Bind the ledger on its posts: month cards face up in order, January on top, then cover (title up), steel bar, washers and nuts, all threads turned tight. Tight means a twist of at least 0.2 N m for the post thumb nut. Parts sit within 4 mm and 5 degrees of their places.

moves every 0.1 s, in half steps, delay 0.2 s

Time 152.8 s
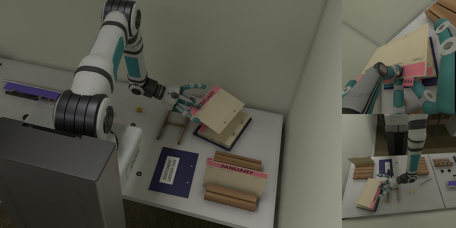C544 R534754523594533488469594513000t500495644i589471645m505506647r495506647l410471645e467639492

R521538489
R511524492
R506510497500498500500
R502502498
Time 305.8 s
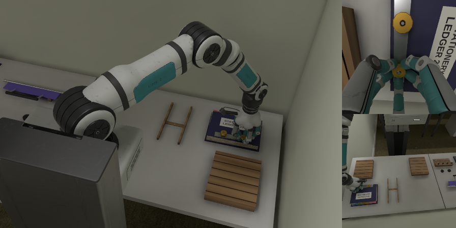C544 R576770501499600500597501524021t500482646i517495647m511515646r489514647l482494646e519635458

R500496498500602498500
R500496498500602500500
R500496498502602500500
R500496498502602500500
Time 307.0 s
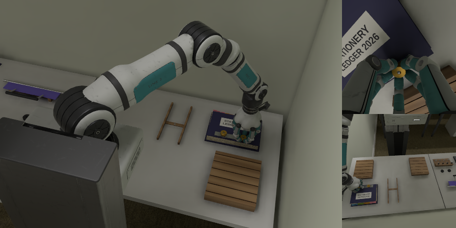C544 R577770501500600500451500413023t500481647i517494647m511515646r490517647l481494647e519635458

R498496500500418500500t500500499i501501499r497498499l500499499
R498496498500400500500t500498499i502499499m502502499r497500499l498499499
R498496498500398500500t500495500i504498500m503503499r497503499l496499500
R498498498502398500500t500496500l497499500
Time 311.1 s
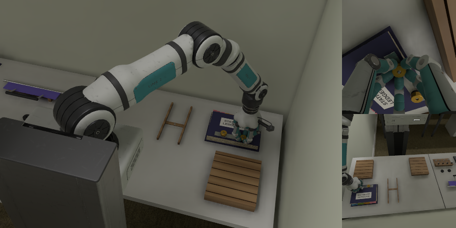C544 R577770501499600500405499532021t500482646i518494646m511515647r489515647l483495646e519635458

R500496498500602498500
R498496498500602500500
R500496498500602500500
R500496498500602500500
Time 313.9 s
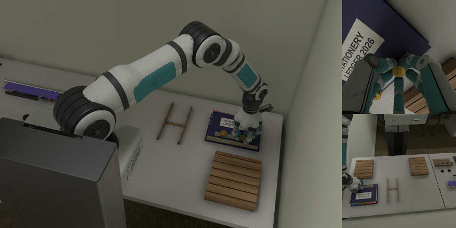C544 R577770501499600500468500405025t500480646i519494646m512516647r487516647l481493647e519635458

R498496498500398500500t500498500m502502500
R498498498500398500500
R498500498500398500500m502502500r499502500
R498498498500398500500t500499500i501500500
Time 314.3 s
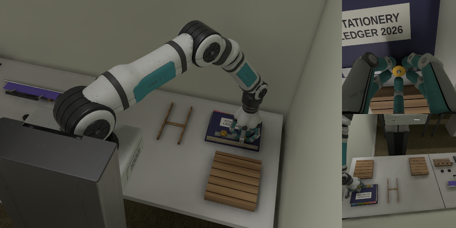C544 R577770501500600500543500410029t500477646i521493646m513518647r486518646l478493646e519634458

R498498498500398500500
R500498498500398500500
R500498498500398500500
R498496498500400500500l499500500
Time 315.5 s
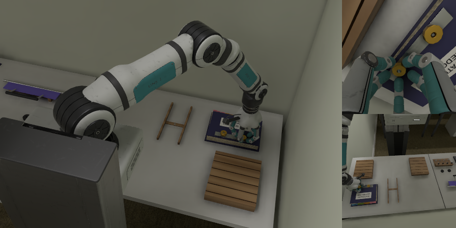C544 R577770501500600500536500593032t500477646i522493646m514520646r486519646l477492646e519635458

R498496498500398500500
R498496498502398500500
R500498498502398500500
R500498498500398498500
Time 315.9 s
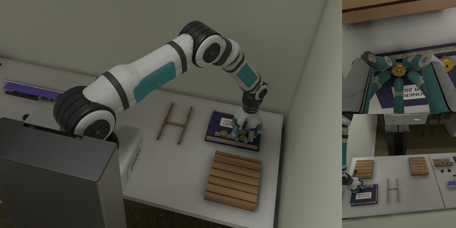C544 R576770501499600500460499592032t500477646i522493646m514520646r486519646l477492646e519635458

R498498498500398498500
R498498500500398500500
R498500498500398500500t500499500l499500500
R498500498500398500500t500502500i497501500m498497500r502497500l502501500
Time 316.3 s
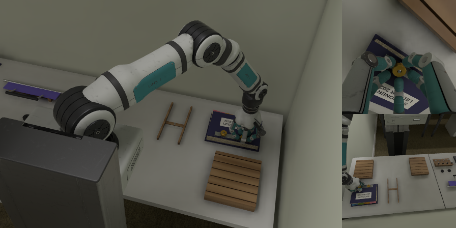C544 R577770501500600500407500537032t500477646i522493646m514520646r486519646l477492646e519635458

R498498498500400500500t500504500i496501500m497496500r503496500l503501500
R498498498502416500500
R498498498502454500500t500504500i496501500m497496500r503496500l504501500
Rt500504500i496501500m497496500r503496500l504501500
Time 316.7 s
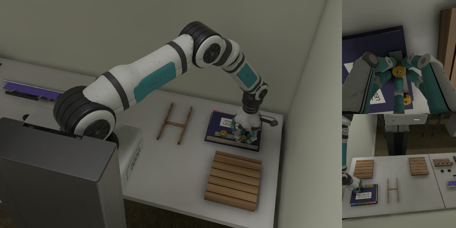C544 R577770501499600500406500467025t500480646i519494646m512517647r488516647l479493646e519635458

R500498500500498498500t500502501i501500500m500499500r501500500
Rt500501500i498500499m499498499r502498499l501500500
R498498498t500503498i493502497m496493496r505493496l505502497
R498498498t500506496i488503494m493489493r508489493l509503495
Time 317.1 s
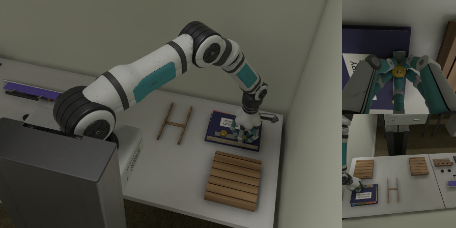C544 R577770501500600500408500460023t500481647i519494647m511516647r488516648l481494647e519635458

Rt500508495i487504493m492488492r509488492l511504493
R500498500500516500500m493489493r508489493l510504494
R500496500500556500500i489505494
R500496500500590500500l510503495
R500496498500602500500i490507494m491491494r505488493l510501495
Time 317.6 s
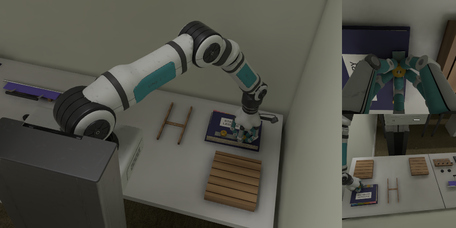C544 R577770501500600500404500471020t500482646i517493646m511514646r490515647l482495645e519635458

R500496498500602500500i490509494m488493494r502486493l510497496
R498496500500602500500i492511494m486496494r501484493l511493496
R498496500500604500500i494514495m483499495r499483494l512490496
R498496500500604500500r497482494l513491495
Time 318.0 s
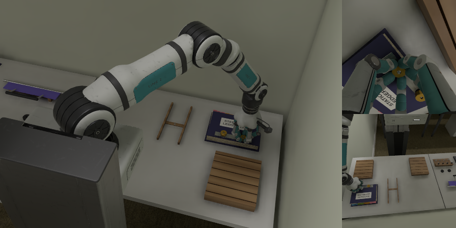C544 R577770501500600500410500544021t500482645i514489645m516509646r494518646l481500645e519635458

R500498500500604500500
R500500502500604500500i495512496r498482493l513497494
R502506500500602500500t501502499i499503499m494500498r498490496l503503498
R499508496500602500500i494499497m499496498r503496497l502507498
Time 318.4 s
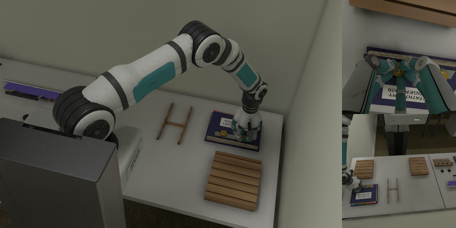C544 R576769501500600500467500594012t500486644i515497645m507512644r492512645l486489644e519634458

R499510496500604500500t500502500i493500497m498494497l503506498
R497510496500604500500t500502499i492502496m497493496r505495496l505504497
R497510496500604500500t500504499i491505496r504493496l506502497
R497510496500602500500i492506495
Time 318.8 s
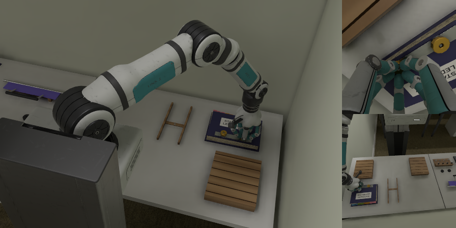C544 R577769501500600500542500591012t500485644i515493645m509510645r493511644l485496644e519634458

R495510497500602500500l508499496
R495510497500604500500
R496510499500604500500
R498510498500604500500
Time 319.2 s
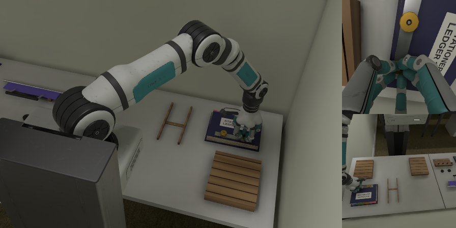C544 R577769501500600500594500535012t500486644i513491645m512509645r496513644l484499644e519634458

R498510498500604500500t500503498i493506495m493495495r502491495
R496510499500604500500t500501499i495505497m494497497r500493497l507499497
R496510499500604500500t500497501i501503500m498503500r496499500l501497500
R496508499500588500500t500494503i506501502m501507502r493503502l497494502
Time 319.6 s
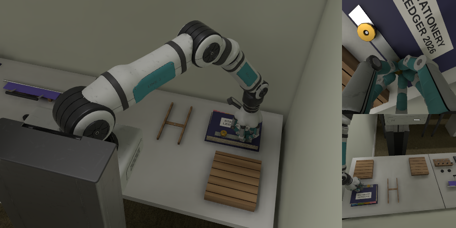C544 R577769501500600500591500460013t500486644i513492644m512508644r498515644l483501644e519635458

R496508499500548500500t500489504i511500503m504511503r489507503l493492503
Rt500487504i512499503m505513503r489508503l492493503
Rt500490502i507499501m503508501r490506501l493492502
Rt500497500r495501500l497495501
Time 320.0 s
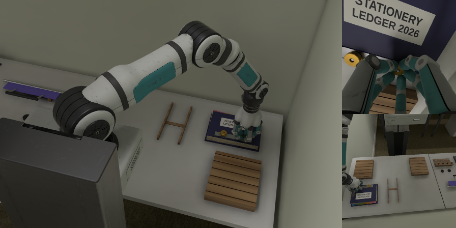C544 R577770501499600500561500420025t500479646i519493646m513515646r491519646l479497646e519635458

Rt500501500r499499500l500498500
R498496498500484500500t500502499m499500500
R498492498502442500500l501501500
R498488498502410500500m500499500
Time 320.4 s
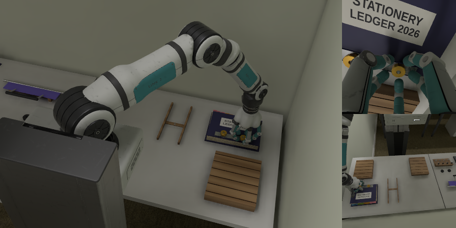C544 R577770501499600500562500421036t500474647i524492646m515521646r484521647l475491647e519635458

R496486499500398498500
R494488499500396498500
R488486502500396500500
R484484502500396500500
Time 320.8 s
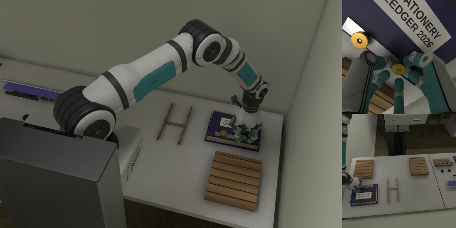C544 R576768501500600500597500477035t500475646i524492646m515520646r485521647l476492647e519633458

R480486503500394500500
R476490504500392500500
R471492506500392500500
R467494509500390500500
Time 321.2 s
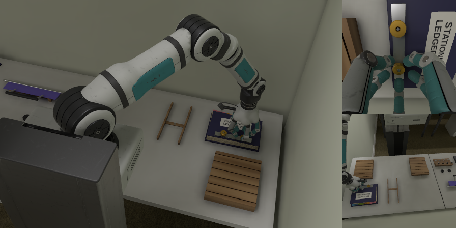C544 R573766502500600500584500554035t500475646i524492646m515520646r485521647l476492647e517629458

R465498507500390500500
R464498505500392500500
R465498507500392500500
R465500507500392500500
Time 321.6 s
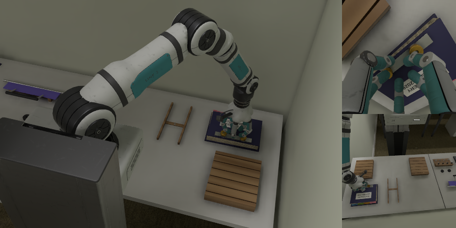C544 R566765504500600500517500599035t500475646i524492646m515520646r485521647l476492647e514625460

R471502506500394500500
R479506505502394500500
R484510502500396500500
R488512500500396500500
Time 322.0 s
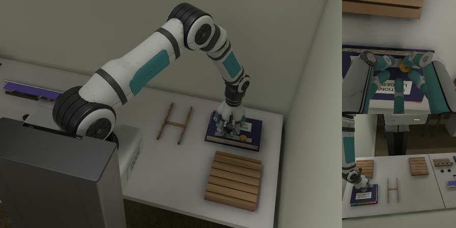C544 R559766506500600500440500580035t500475646i524492646m515520646r485521647l476492647e512624462

R492510499502396500500
R494510499502396500500
R498508498500396498500
R500506498500396498500
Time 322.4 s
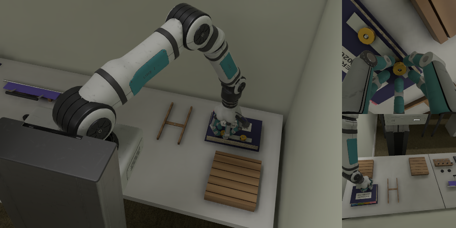C544 R557768506500600500401499513035t500475646i524492646m515520646r485521647l476492647e511625463

R498504498500424500500
R498500498500468500500
R500498498500492500500
hold
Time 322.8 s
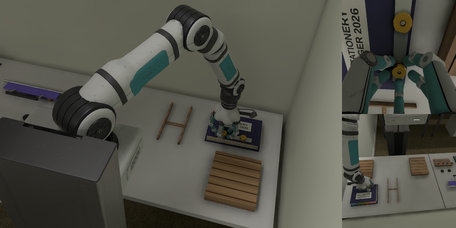C544 R557770506500600500412500452035t500475646i524492646m515520646r485521647l476492647e511626464

hold
Rr501499499l501500499
Rt500503500i497501500m498497500r503496499l505501499
Rt500504500i495501500m497496500r503495500l505502500
Rt500504500
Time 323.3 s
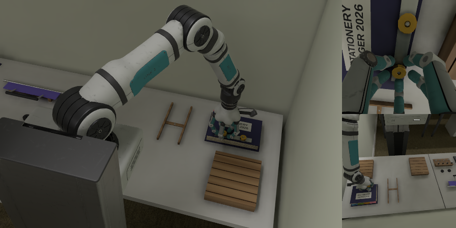C544 R557770506500600500413500451033t500475646i524492646m515520646r486520646l477492646e512627464

Rt500504500i495501500m497496500r503496500l504502500
Rt500504500i495502500m497496500r503496500l505502500
Rt500504500i495502500m497496500r501499499l506502499
Rt500501500i499501499m499499499r501498499l502500499
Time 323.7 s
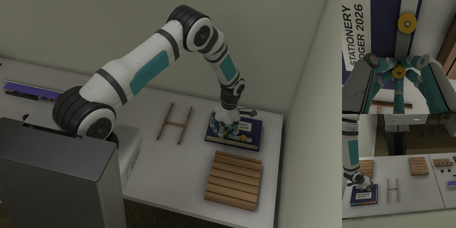C544 R557770506500600500413500451024t500480647i519494647m512516647r488516647l481494647e512626464

Rt500503498i495502496m496495496r504494496l506502496
Rt500506496i490503494m493491494r508490494l511503494
R498498498500502500500t500508496i488504494m491489493r509488493l514504493
R500498498500528500500t500508496l513504493
R500496498500568500500
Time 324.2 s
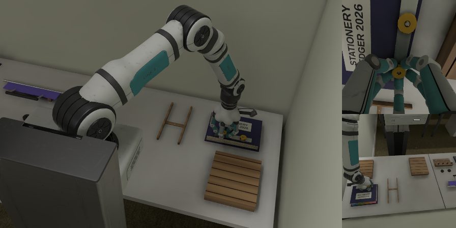C544 R557770506500600500413500451021t500481646i517494646m511515646r489515647l482494647e512627464

R500496498500594500500i489504494r508490493
R500498500500602500500
R500498498500602500500m491491494
R500496498500602500500
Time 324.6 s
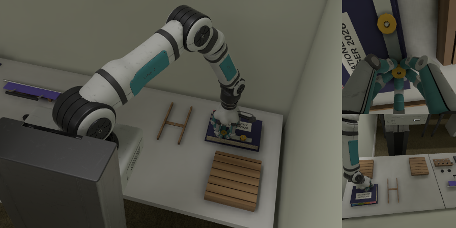C544 R557770506499600500400499502021t500482646i517494646m512514646r489515647l482495647e512627463

R500496498500602500500
R500498498500602500500
R500496498500602500500
R500496500500602500500
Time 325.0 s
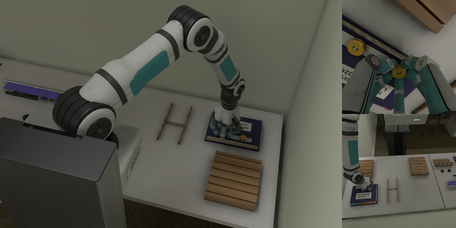C544 R557770506499600500430499572021t500482646i517494646m512514647r489515647l483495647e512627463

R500498500500602500500
R500496498500602500500
R500496498500602500500
R500496498500602500500i489505494m490491493r507489494l513502493
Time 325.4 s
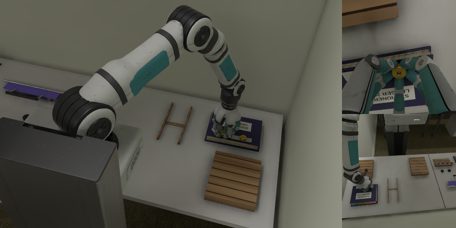C544 R557770506499600500501500600021t500482646i517494646m512514647r490515646l483495647e512627463

R500496498500602500500
R500496500500602500500
R500496498500602500500
R500496498500602500500
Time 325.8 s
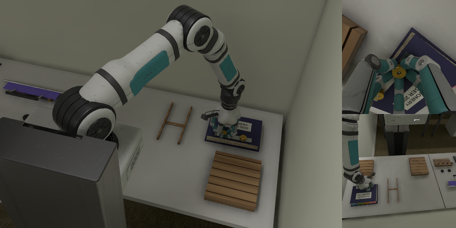C544 R557770506500600500570500571021t500481646i517494646m511514647r489515647l483494647e512626463

R500496498500602500500
R500496498500602500500
R500496498500602500500
R500496498500602500500
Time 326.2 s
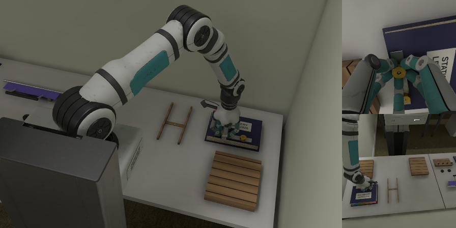C544 R557770506500600500600500501021t500481646i517494646m511514646r489514647l483494647e512626463

R500496498500602500500
R498496498500602500500
R498496498500602500500
R500496498500602500500
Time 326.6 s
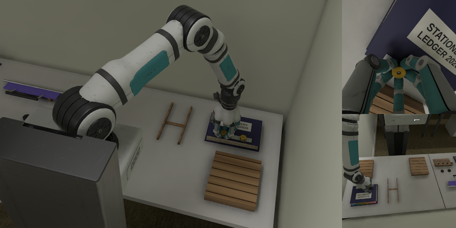C544 R557770506500600500572500431021t500481646i517494646m511514646r489514647l483494647e512627463

R500496498500602500500l512504493
R500496498500602500500t500506497i491503495m493494495r506493495l509503495
R498496498500602500500t500502499i497501499m498498499r502497499l503501499
R498496498500598500500t500499500i501500500m501500500r500501500l500499500
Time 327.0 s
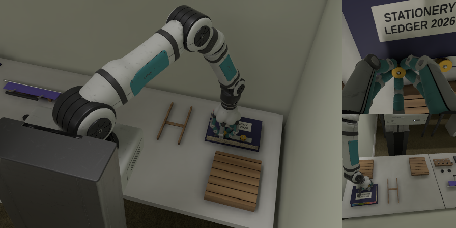C544 R557770506500600500503500400021t500481646i517494646m511514646r489514647l482494647e512627463

R498496498500540500500
R500494498500458500500t500499500i501500500m500501500r500500499l500499500
R500494500500410500500i501500499r499500499l499500499
R498496498502398498500t500497499i503499499m501503499r498502499l497500499
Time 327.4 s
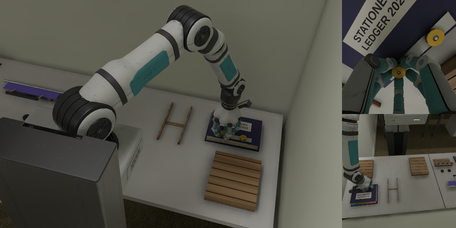C544 R557770506499600500461500408024t500480647i519494647m512515647r488516647l481493647e512626463

R498498498502398500500t500497500i503499500r498503500l497500499
R498498498500398500500t500498500m502502500r499502500
R500500498500398500500m502502500r499502500l498499500
R498498498500398500500t500499500i501499500
